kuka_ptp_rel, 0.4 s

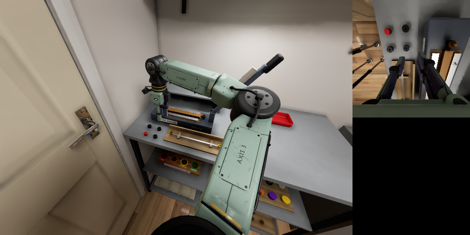R joints 26 109 -86 91 -71 93 -16, 720 202 96, 0 1 -100, 99 -13 0, 31. Torso joints 618. Base. Head 13 40. Camera 239 18 508, 75 17 -64, 22 -98 0

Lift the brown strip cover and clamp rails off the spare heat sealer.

PTP_REL {A1 2.89, A2 -0.35, A3 -0.22, A4 -11.87, A5 -1.39, A6 3.55, A7 -14.30}
